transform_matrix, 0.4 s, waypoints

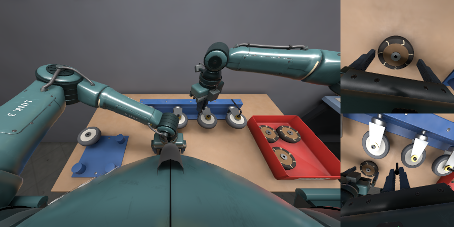R 433 -130 201, 0 0 -100, 49 -87 0, 12. L 309 6 48, 0 0 -100, -1 100 0, 110. Base. Head 0 50. Camera 106 0 552, 64 0 -77, 0 -100 0
right matrix: 0.871 0.491 0.001 0.433 0.491 -0.871 -0.002 -0.130 0.000 0.003 -1.000 0.201; gripper: 0.012
left matrix: -1.000 -0.008 0.001 0.309 -0.008 1.000 0.000 0.006 -0.001 0.000 -1.000 0.048; gripper: 0.110
base: 0.000 0.000 0.000
head: 0.001 0.871

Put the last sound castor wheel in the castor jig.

right matrix: 0.875 0.483 -0.002 0.433 0.483 -0.875 -0.005 -0.130 -0.004 0.004 -1.000 0.201; gripper: 0.000
left matrix: -1.000 -0.008 0.008 0.324 -0.009 1.000 -0.010 0.086 -0.008 -0.010 -1.000 0.080
head: 0.003 0.871
